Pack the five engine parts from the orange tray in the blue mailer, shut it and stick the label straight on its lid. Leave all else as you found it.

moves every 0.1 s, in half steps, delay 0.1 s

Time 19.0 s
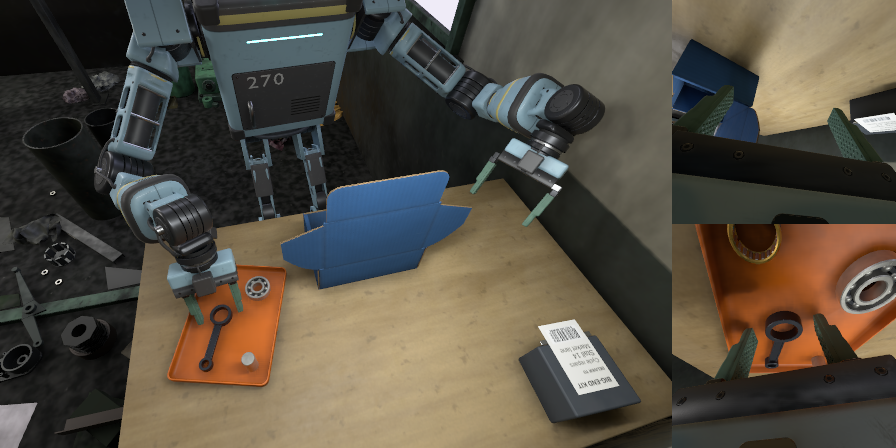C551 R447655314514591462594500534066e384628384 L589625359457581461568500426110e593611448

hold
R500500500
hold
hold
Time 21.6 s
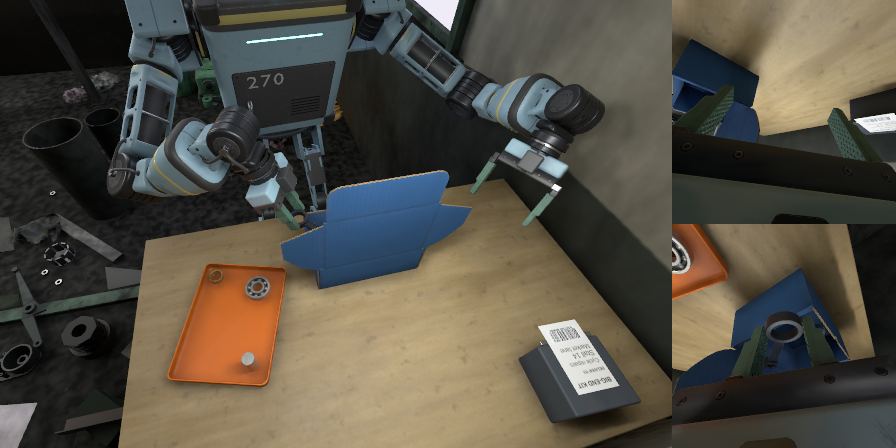C551 R486629357543590496510500599041e400622375 L589625359457582461568500426110e593611448

R597496493500466500500
R595498493499468498500
R579498492499474498500
R558498493499480498500
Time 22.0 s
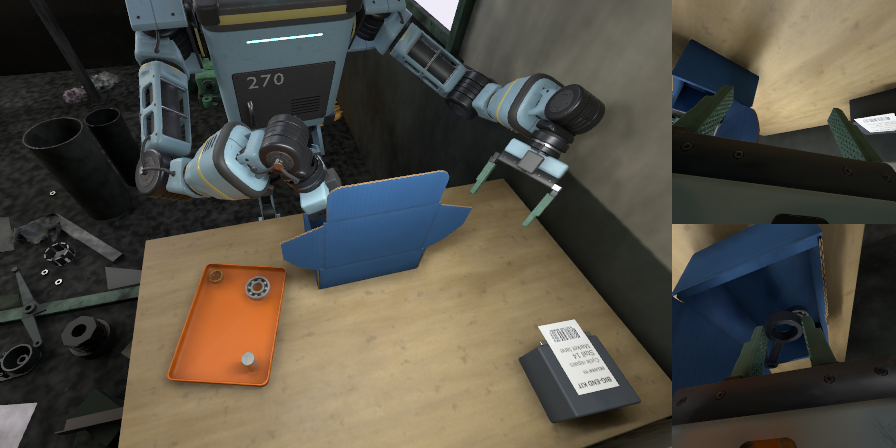C551 R508629356543590507484500599041e419616372 L589625359457582461568500426110e593611448

R530500496501490498500
hold
hold
R498498499
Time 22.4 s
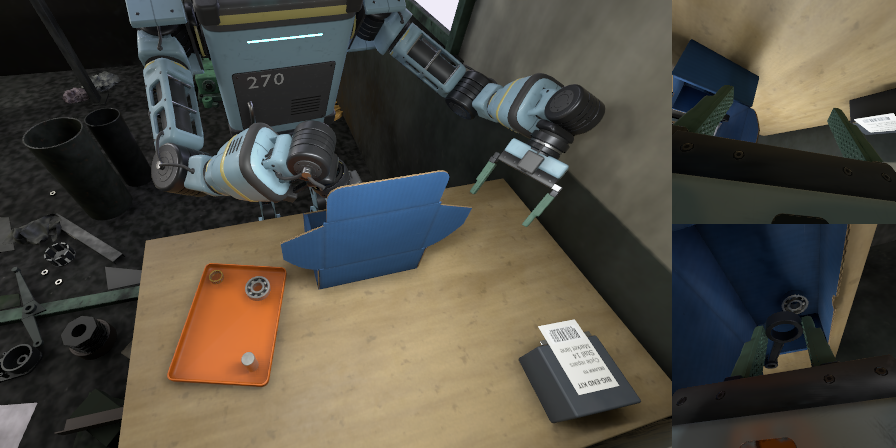C551 R515628355542590511475500597041e426613372 L589625359457581461568500426110e593611448

R500502500
R500528500499500504500
R499556502497500510500
R499578502496500514500
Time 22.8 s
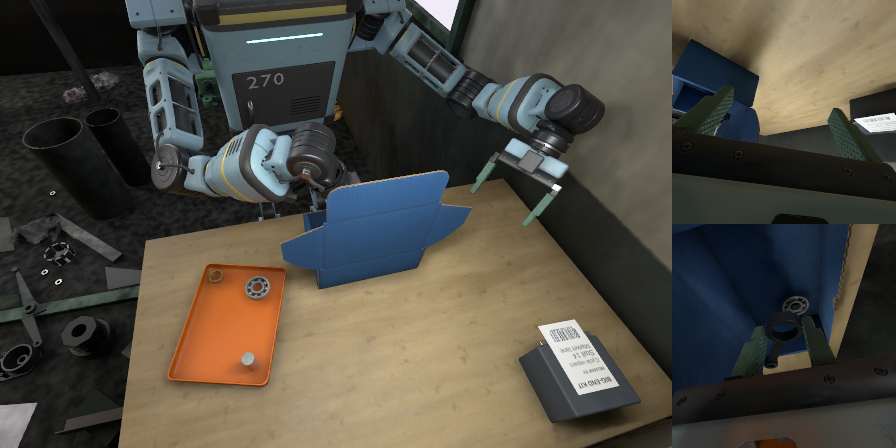C551 R515631355541590511475500597041e426613373 L589625359457581461568500426110e593611448

R498588501496500514500
R498584501
R498566499
R498546499
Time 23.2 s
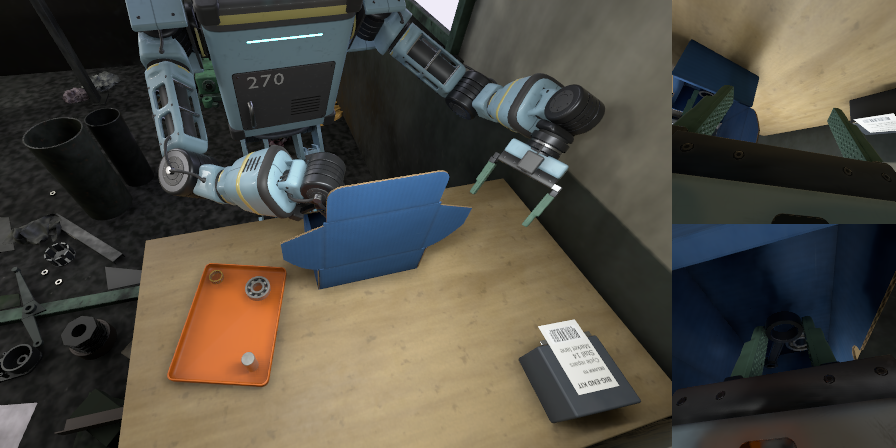C551 R515649355534594509475500597041e427619376 L589625359457581461568500426110e593611448

R500528500
R500516500499500502500
hold
hold
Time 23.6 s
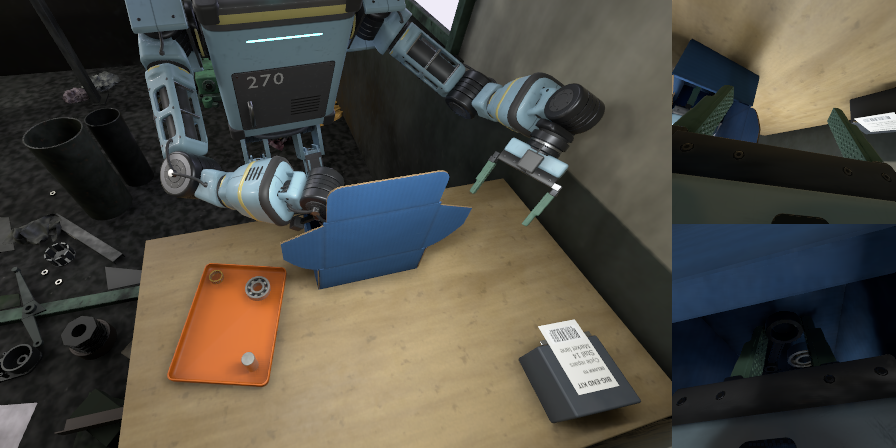C551 R515655355534594509475500597041e426621377 L589624359457581461568500426110e593611448

hold
R501500498500500500500
hold
hold
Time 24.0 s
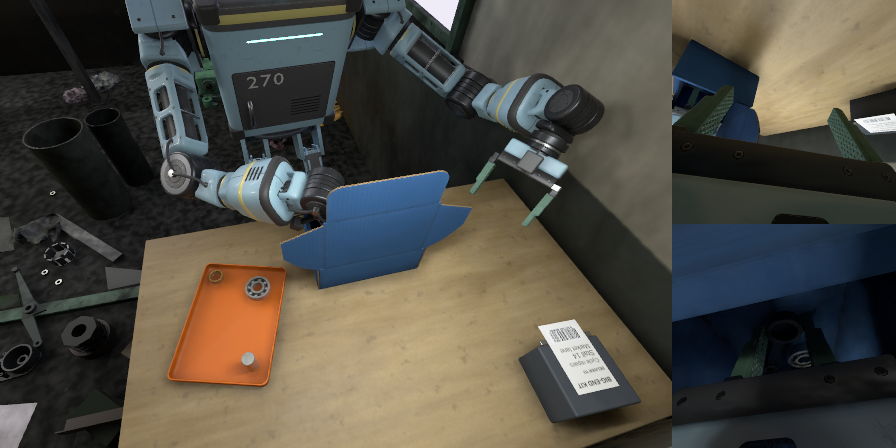C551 R515655355534594509475500597041e426621377 L589625359457581461568500426110e593611448

hold
hold
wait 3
R500500500500500500535
hold
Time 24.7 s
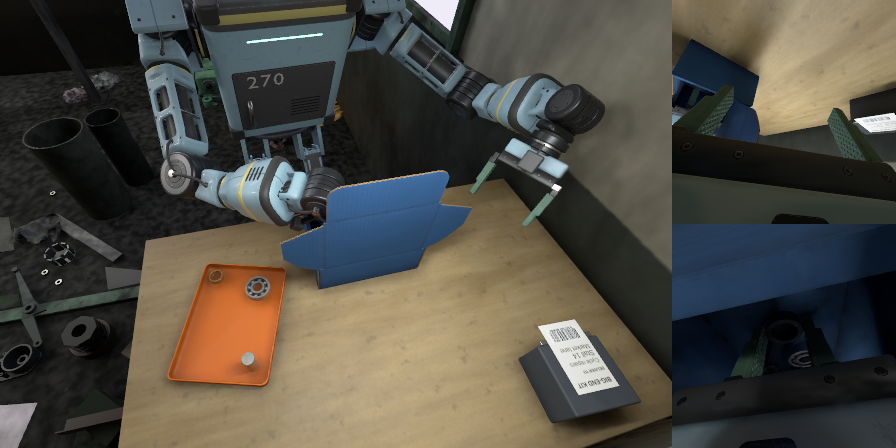C551 R515655355534594509475500597041e426621377 L589625359457581461568500426110e593611448

hold
hold
hold
R500486500499500502500
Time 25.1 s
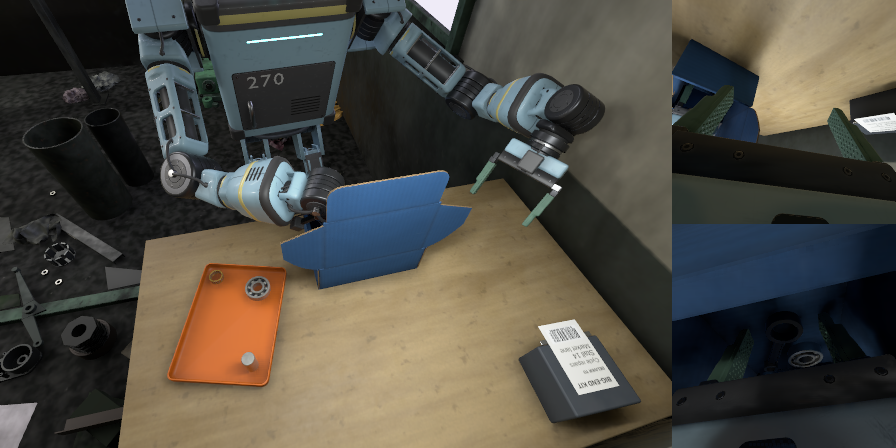C551 R515655355534594509475500597076e426621377 L589625359457581461568500426110e593611448

R499464502
R499434502501500498500
R500412500503500490500
R491408510504506486500
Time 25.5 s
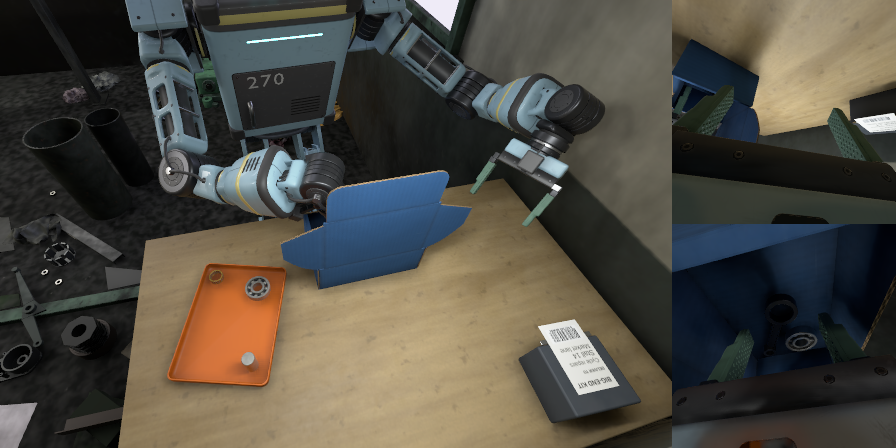C551 R515644355535593509475500597076e427618375 L589625359457581461568500426110e593611448

R476422529503514488500
R458448549502522492500
R444476561501530496500
R440492560500536500500e440524507
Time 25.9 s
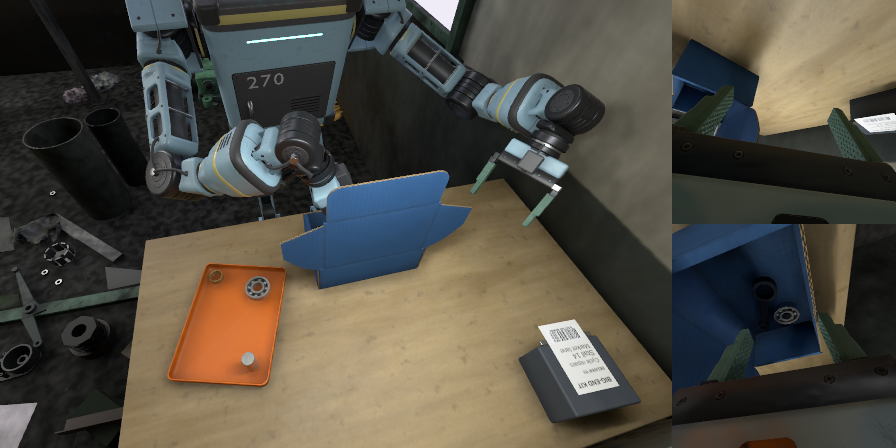C551 R506629365543590504491500600076e417620375 L589625359457581461568500426110e593611448

R441498550499536502500e440506498
R443500528501536502500e443498497
R445502504502536501500e443490495
R449504482502536501500e448488494
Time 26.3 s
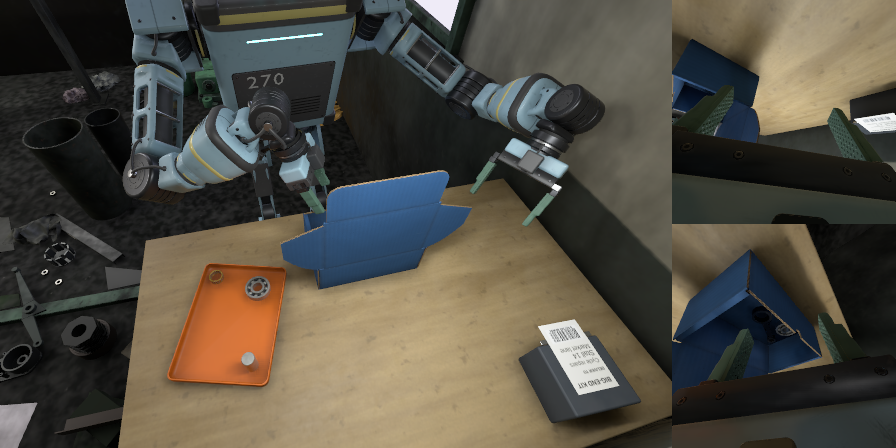C551 R495629371543590493516500599076e408621374 L589624359457581461568500426110e593611448

R451506466501534502500
R452506454501534502500
R453506444499536502500
R456508434499536502500
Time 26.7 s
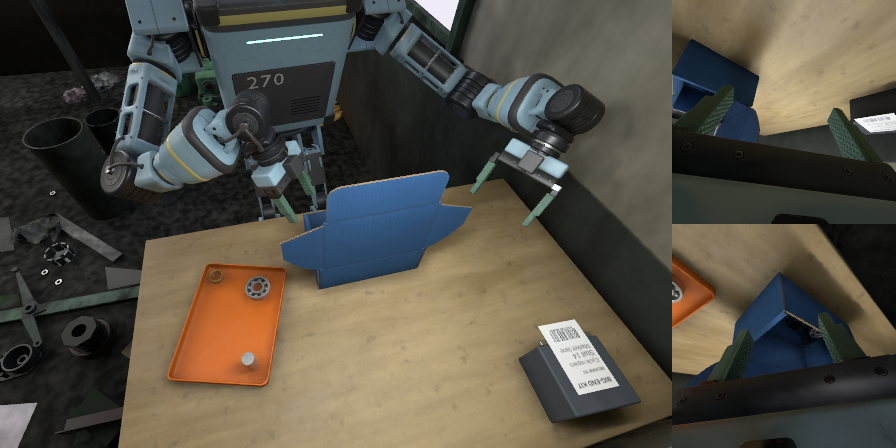C551 R483630361538591481545500590076e396619374 L589625359457581461568500426110e594611448

R457508428500534500500
R456510424500536500500
R457510422499536502500
R457510422499536502500
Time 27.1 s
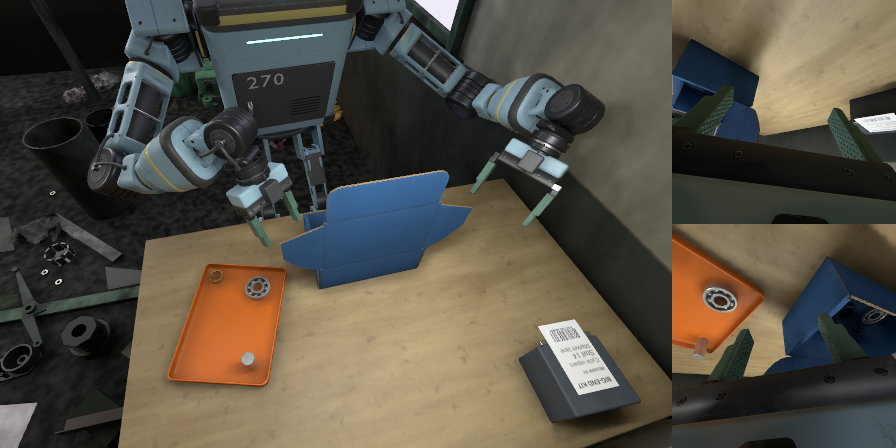C551 R475632347532591473565500576076e391619375 L589625359457581461568500426110e594611448

R458514426500536500500
R455520436502536501500
R455524446501534502500
R464530474499528502500
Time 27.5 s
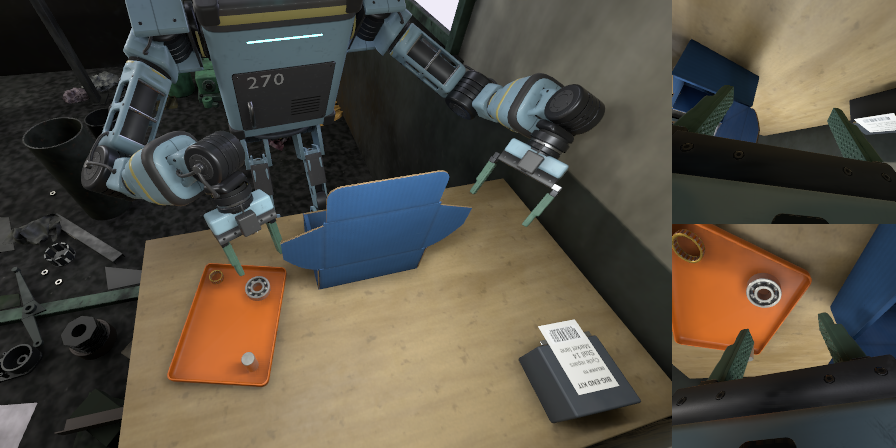C551 R466635331523592467583499556076e388618375 L589625359457581461568500426110e594611448

R474534505500520500500
R485526519502510501500
hold
hold
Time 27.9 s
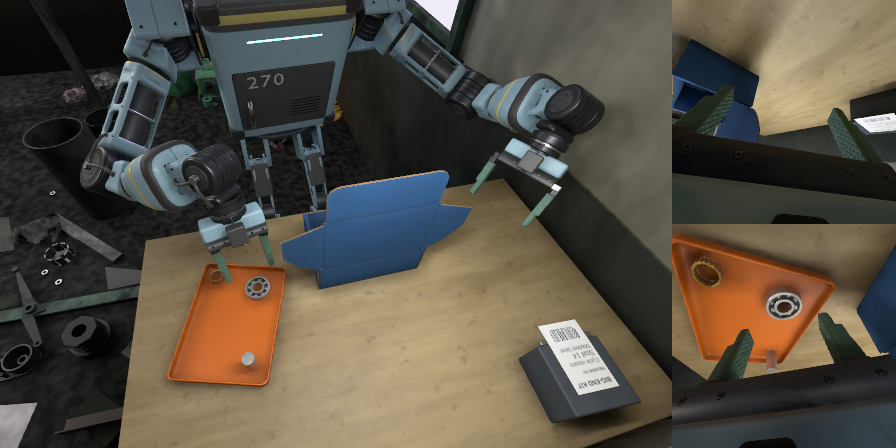C551 R461641331518592465589499545076e385621378 L589625359457581461568500426110e594611448

hold
hold
R504522495
R507542489
R509550488
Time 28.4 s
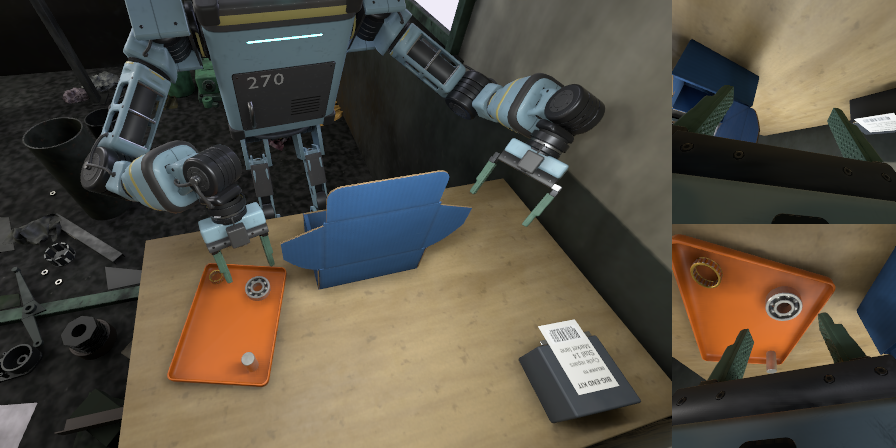C551 R461643331518592465589500545076e385622378 L589624359457581461568500426110e594611448

R507546489
R504538493
R503526497
R502514499
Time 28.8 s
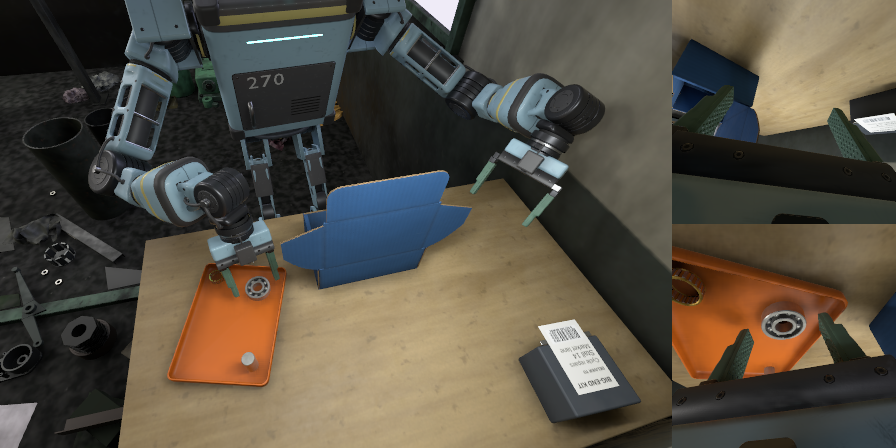C551 R463653329518592465589500545076e386625380 L589625359457581461568500426110e594611448

hold
R500500500
hold
R500500500500500500464
hold
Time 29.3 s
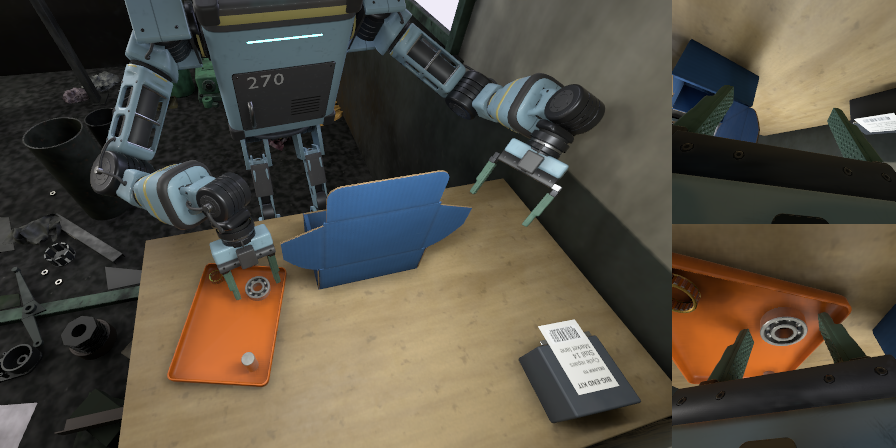C551 R463655328518592465589500545076e386626381 L589625359457581461568500426110e594611448

hold
hold
R500496500
R505472504500502500500
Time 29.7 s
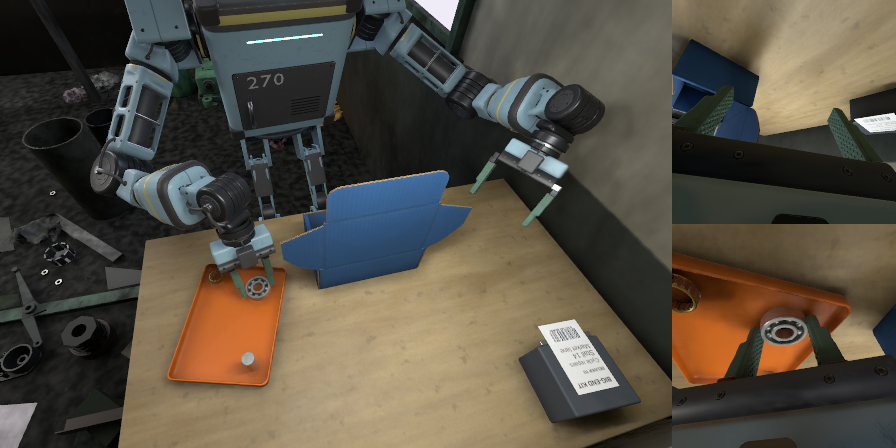C551 R463655328518592465589500545051e386626381 L589625359457581461568500426110e594611448

R515446506498502499500
R538432519496504499500e533478476
R558428530496508499500
R568428539498508499500
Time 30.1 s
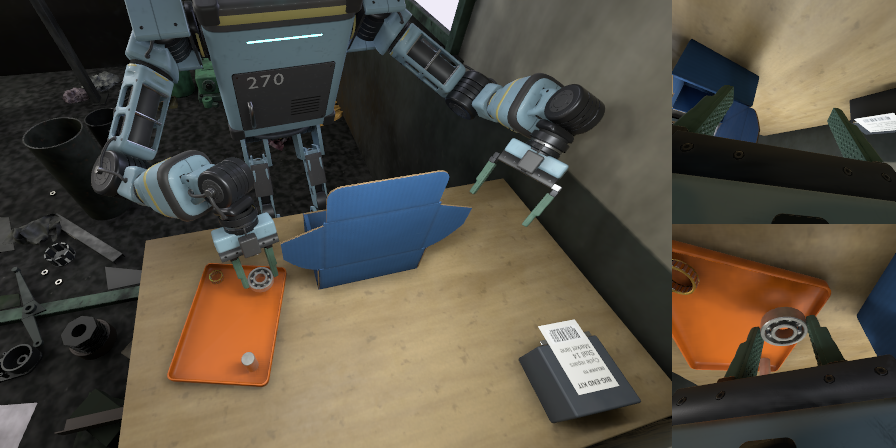C551 R467645331518591464590500544051e390623378 L589624359457581461568500426110e594611448

R571430542498508499500e570470471
R582448535496510499500e568450465
R593472523498512499500e578450472
R600488515498514499500e594468488
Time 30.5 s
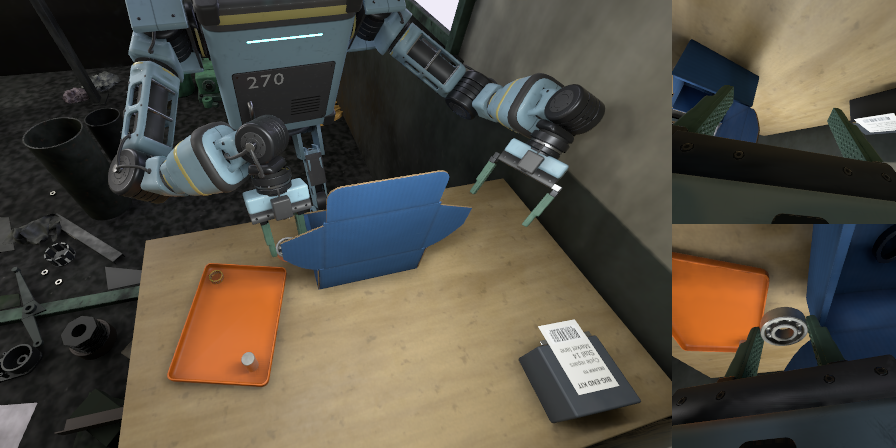C551 R485631340515590460593500536051e410613370 L589625359457582461568500426110e593611448

R601494511499516498500e599480502
R583500508499514498500
R559500504498508499500
R531500502498504499500
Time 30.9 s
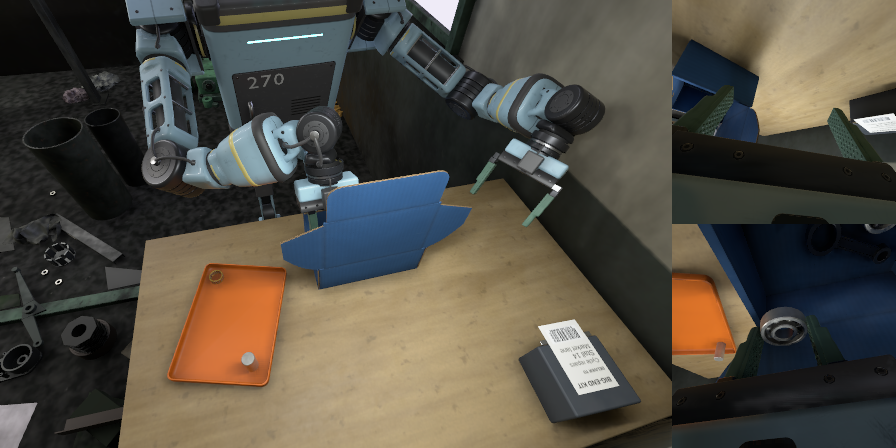C551 R505630342511590458597500526051e429609371 L589625359457582461568500426110e594611448

hold
hold
hold
R500526500512500503500
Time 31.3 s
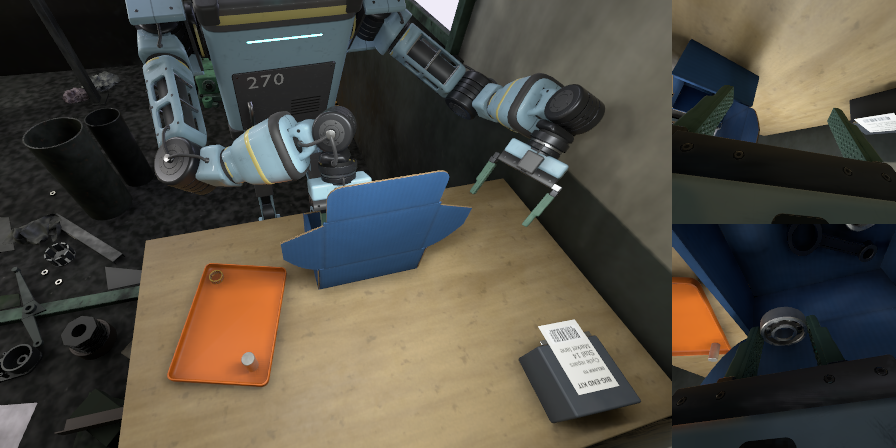C551 R507630342511590457597500525051e430609371 L589625359457581461568500426110e594611448

R501552498524500504500
R501568498528500505500
R500572500525500507500
R499570502515500504500
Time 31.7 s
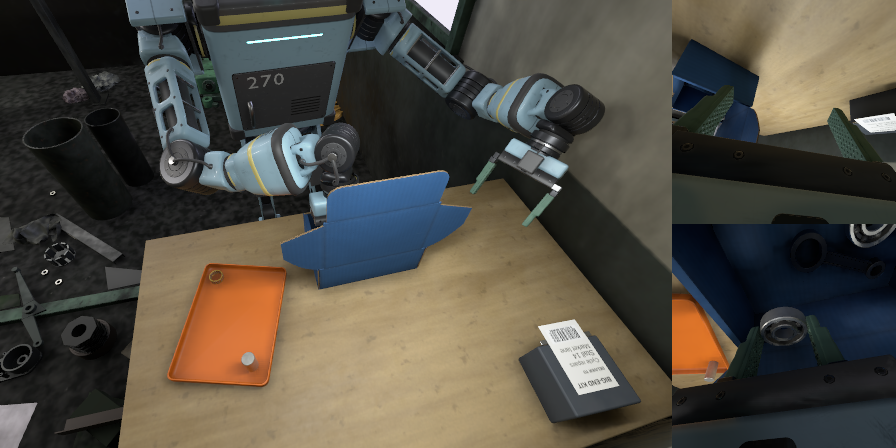C551 R508639342508595471597500525051e431612373 L589625359457581461568500426110e594611448

R500558500
R500542500
R500528500
R499514502
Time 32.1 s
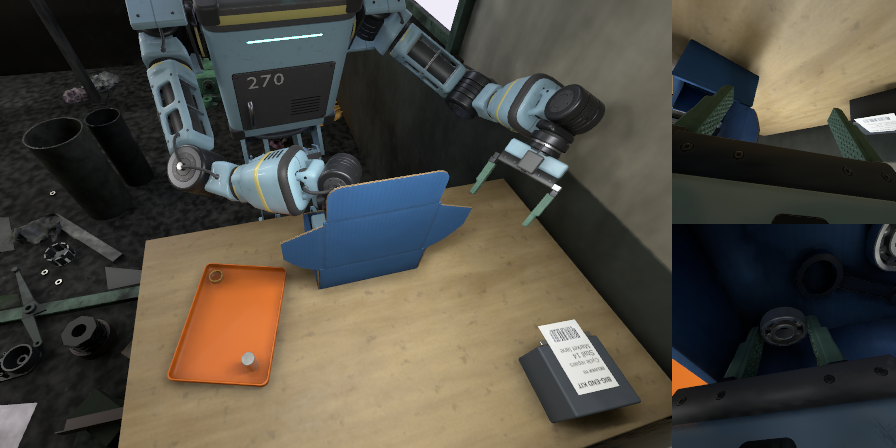C551 R508652342506597477597500525051e432616376 L589625359457581461568500426110e594611448

hold
hold
R498500499502500501511
hold
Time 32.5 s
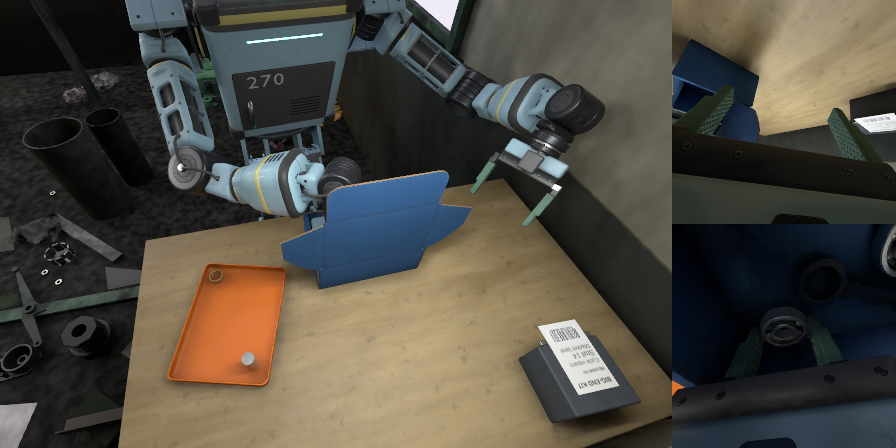C551 R508654342506597477597500525051e432617376 L589625359457581461568500426110e594611448

hold
hold
R502494501
R502470501
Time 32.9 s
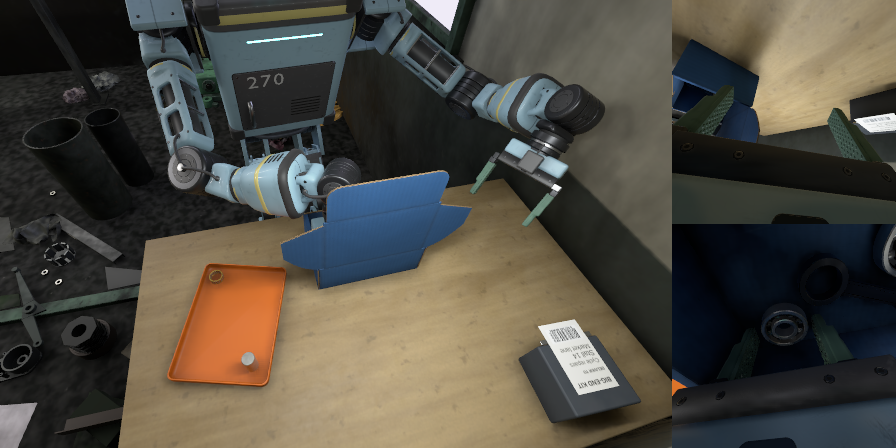C551 R508654342506597478597500525062e432617376 L589625359457581461568500426110e594611448

R501442498498502499500e502472486
R501422498488502497500e496468482
R498414499478500496500e488474482
R484422500472496495500e474482482
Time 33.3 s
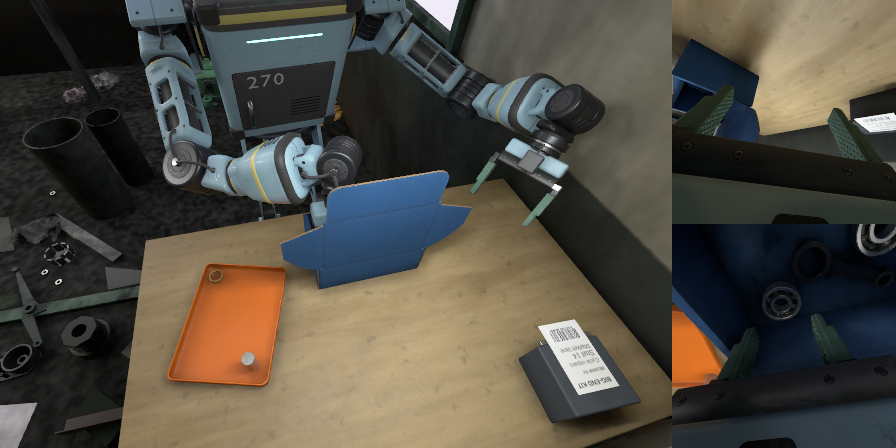C551 R508638342508595469597500524062e431611373 L589625359457581461568500426110e594611448

R464434494473494493500
R435460488483490495500
R408490487496486499500
R396504486504484501500
